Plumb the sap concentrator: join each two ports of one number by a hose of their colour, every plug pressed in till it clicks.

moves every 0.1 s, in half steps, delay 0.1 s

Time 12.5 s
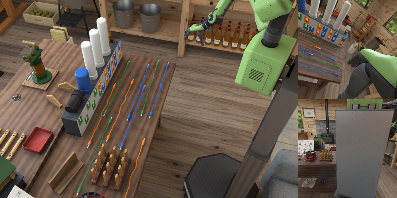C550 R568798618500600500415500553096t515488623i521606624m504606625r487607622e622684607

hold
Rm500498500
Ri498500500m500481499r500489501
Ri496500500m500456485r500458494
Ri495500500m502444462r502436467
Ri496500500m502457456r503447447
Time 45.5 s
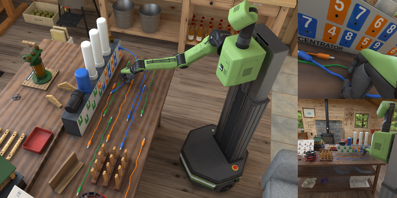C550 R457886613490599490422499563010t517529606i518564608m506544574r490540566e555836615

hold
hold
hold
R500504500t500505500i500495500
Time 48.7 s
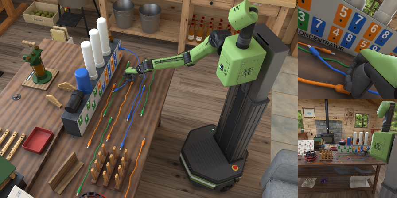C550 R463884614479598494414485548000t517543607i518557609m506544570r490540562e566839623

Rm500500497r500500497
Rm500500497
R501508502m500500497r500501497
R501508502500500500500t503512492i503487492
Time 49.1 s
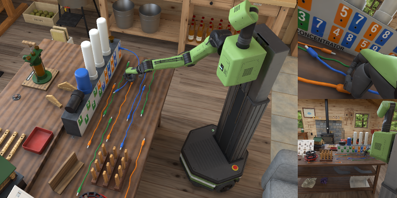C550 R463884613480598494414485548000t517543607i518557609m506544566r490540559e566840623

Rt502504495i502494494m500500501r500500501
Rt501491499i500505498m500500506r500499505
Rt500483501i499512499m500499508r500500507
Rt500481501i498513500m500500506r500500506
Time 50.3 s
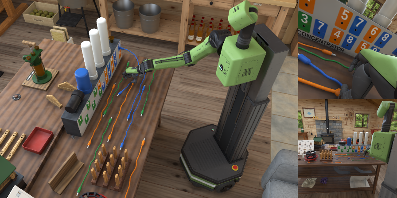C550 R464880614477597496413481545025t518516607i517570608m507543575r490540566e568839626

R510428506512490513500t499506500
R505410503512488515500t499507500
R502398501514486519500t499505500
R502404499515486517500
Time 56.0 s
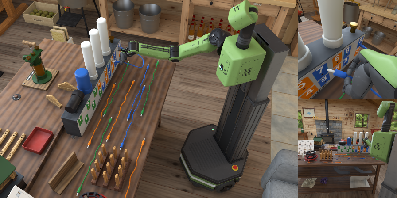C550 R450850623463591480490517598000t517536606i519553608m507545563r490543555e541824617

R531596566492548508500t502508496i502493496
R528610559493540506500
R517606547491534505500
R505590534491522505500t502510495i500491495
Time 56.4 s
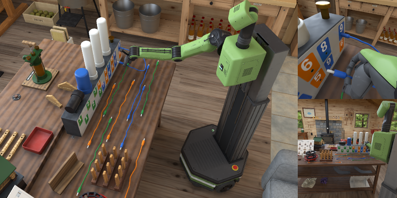C550 R455872637453587489523524594000t517536606i521553608m507545563r490543555e546827621

R494572524493512506500t502512494i500490494
R484550519494504510500t502513493i500488493
R481532514497500511500t502514492i501487492
R486514508t503516491i503486491
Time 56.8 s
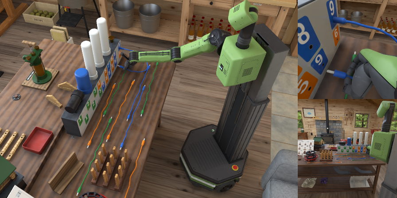C550 R453883641448585488527529592000t517537606i519553608m507545563r490543555e545827619

R494504502t503514492i503487492
Rt502510495i502491495
R500500500500500500500t501507496i501493496
Rt502508496
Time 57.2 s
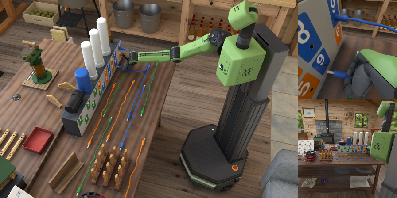C550 R452884642446583487525531592000t517537606i519553608m507545563r490543555e544826618

hold
hold
hold
hold
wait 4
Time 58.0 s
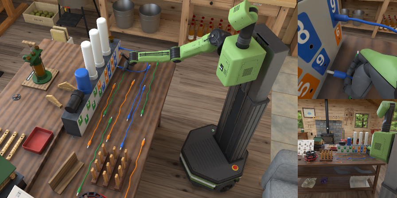C550 R452884642446583487526531592000t517536606i519553608m507545563r490543555e544826618

R501494512502500499500
R499492521504500499500
R493494521
R486498510498500501500
R483498505
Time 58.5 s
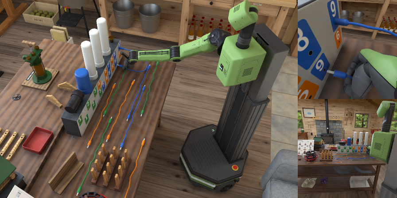C550 R451883645447584488526529592000t517536606i519553608m507545563r490543555e543825619

R485498500498500501500
R491494498
R497488497501500502500i502492496
R496482495t502510495i502491495
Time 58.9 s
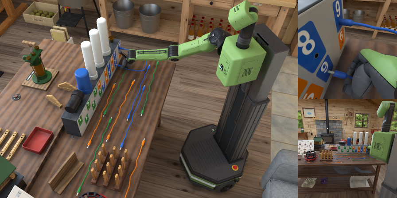C550 R449883645447584487526531592000t517536606i519553608m507545563r490543555e540822618

R494480493t502512494i502489494
R490476494t502513493i500488492
R488476495501498502500t502515492i501486491
R485480498t503516491i503485490
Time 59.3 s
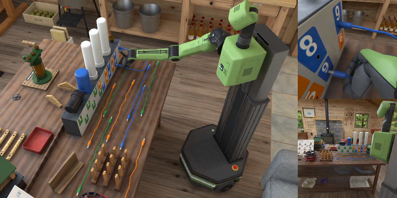C550 R449880644447584487526530592000t517537606i520554608m507545563r490543555e541823618

R484486502
R488492503
hold
R492492502
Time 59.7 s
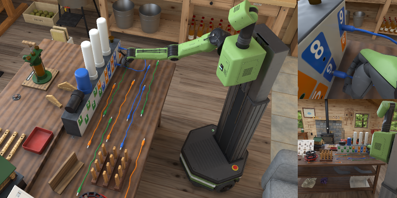C550 R448878644447584487525530592000t516537606i519554609m507545563r490543555e540822618

hold
hold
R488490501499500502500
R482490501497500503500
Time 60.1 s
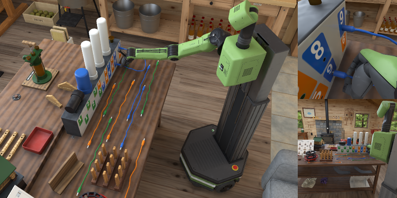C550 R448878644447584487525530592000t516537606i519554609m507545563r490543555e540822618

R477492498
R475494499497498505500
R478494502
R483496505499500502500
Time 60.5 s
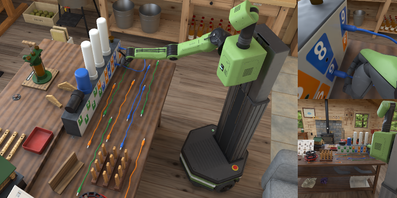C550 R446878644447583486525532591000t516537606i519554609m507545563r490543555e538820617

R482492503
R482490501
hold
hold
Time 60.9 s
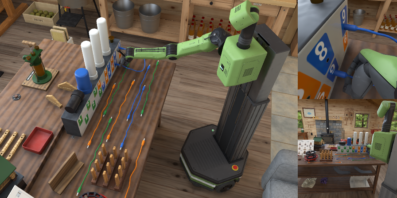C550 R446879644447583485526533591000t516537606i519554608m507545563r490543555e537819616

R490492503503498503500
R501492502504498501500t502510494i502490493m500500502r500499502
R504494501t501500499i500501497m500499504r500499505
R506496498t501493501i499509499m500499509r500496508
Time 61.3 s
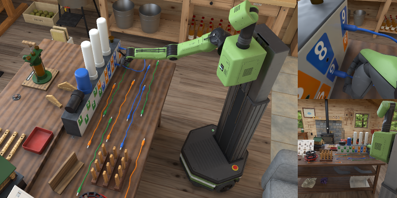C550 R446878644446583486525532591000t517537606i519554609m507545563r490543556e538820617

R506494500502500501500t500491502i497510499m500500508r500497507
R510494499t500491502i498509500m500500506r500499506
R509486504504500499500t500497500i499503500m500500504
R509474502506498498500
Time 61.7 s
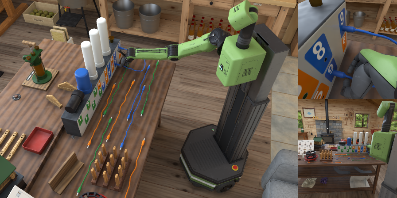C550 R448877644446583487525530592011t518529607i518565607m507544572r490540565e541822619

R510460485505494496500
R508452461505486495500
R490456434506472500500
R475470418506456507500
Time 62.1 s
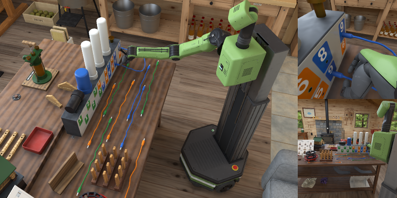C550 R449870641449585488522526594010t518530607i518565607m507544574r490540566e543824620

R468482407507450511500
R469490403508448512500
R474496397508448512500
R478498390508448512500
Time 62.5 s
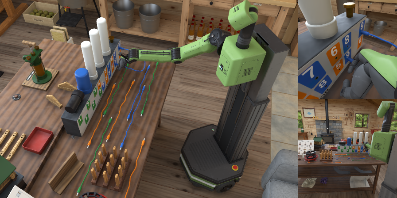C550 R444866623450583475489522597010t518530607i518564607m507544574r490540566e545828617

R485500386508448512500
R492500382509448512500
R504502379509450512500
R512504376509452512500
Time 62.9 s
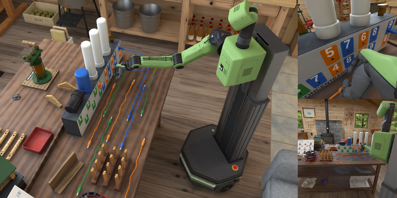C550 R441865600455581463453514587010t518530607i518564607m507544574r490540566e548833609

R525506379509454510500
R530504384509458510500
R537506401507466509500
R534504420502474508500
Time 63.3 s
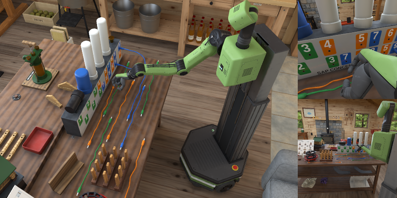C550 R446866576462581455427504568010t518530607i518564607m507544574r490540566e553839601

R522504452
R509500479
hold
R501502498500500500500
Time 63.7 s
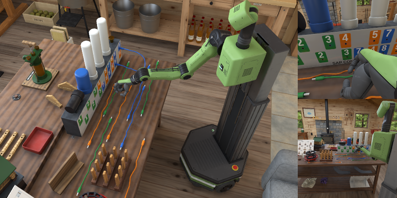C550 R450866565465580451419500559010t518530607i518564607m507544574r490540566e557842596

B500500502
B500500511
R500500500 B500500528
R499500498 B500500547
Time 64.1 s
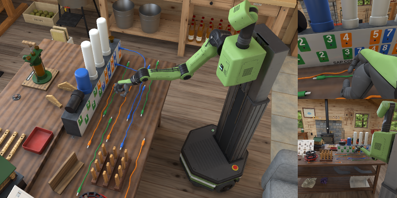C550 R451866564465580451418500558010t518530607i518564607m507544574r490540566e557843596

R499500496 B500500558
B500500559
B500500549
B500500533
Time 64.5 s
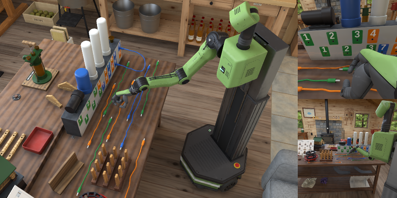C550 R452867533474580446410500544010t518530607i518564607m507544574r490540566e551843581

hold
R500500504
hold
hold
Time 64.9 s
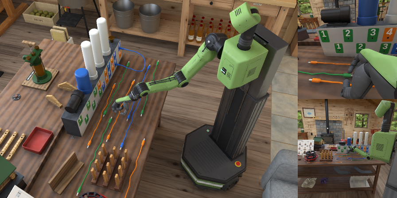C550 R452867527476580445408500540010t518530607i518564607m507544574r490540566e550843580

hold
hold
R506500472500492504500
R515498439500482508500
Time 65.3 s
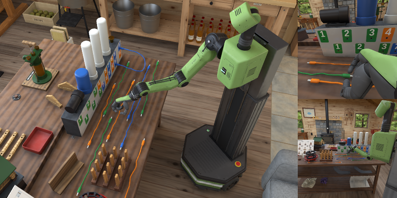C550 R452867527476580445408500540010t518530607i518564607m507544574r490540566e551843580

R521500409501472514500
R522504397503470516500
R522514397503470514500
R521522407505474512500
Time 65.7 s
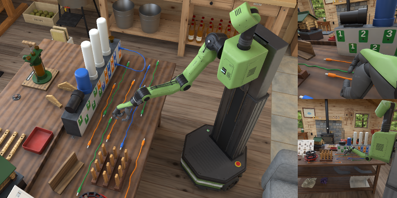C550 R456867511479579442403492524010t518530607i518564607m507544574r490540566e553843571

R518532429504480506500
R511538451506488500500
R506540472504494494500
R503534486504498492500
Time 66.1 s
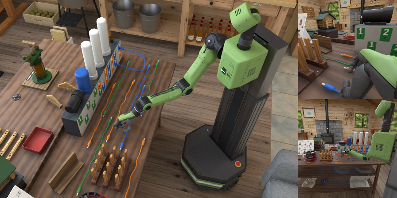C550 R460873496484580442401487510010t518530607i518564607m507544574r490540566e554842561

R502520496
R502508500
hold
hold
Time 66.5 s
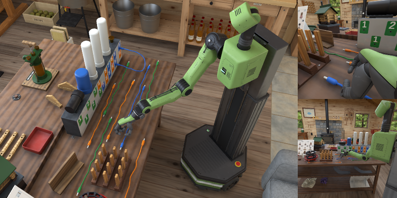C550 R460878494488581443401491509010t518530607i518564607m507544574r490540566e553841559

hold
hold
R498500502
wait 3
R499514476500498496500
R498528456499496490500
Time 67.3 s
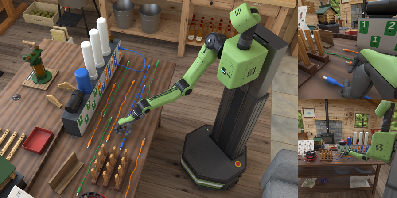C550 R460878494488581443401491509010t518530607i518564607m507544574r490540566e552840558

R499534452501496488500
R498534468503498490500
R499532484504498492500
R500526494502500494500
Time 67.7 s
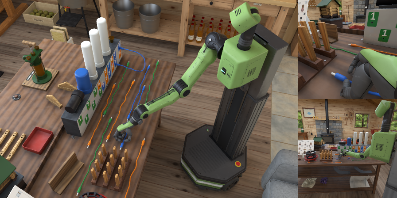C550 R460884486494582444400498506010t518530607i518564607m507544574r490540566e548835553

R500516500
hold
hold
Rt500504500i500496501
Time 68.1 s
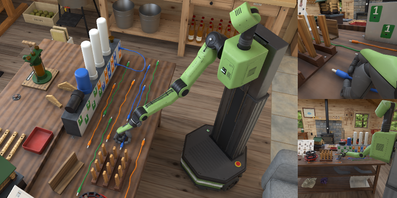C550 R460887485496583444400500506010t518530607i518564607m507544574r490540566e546833551

Rt500505500
Ri501495500
Ri501495500
Ri501495500
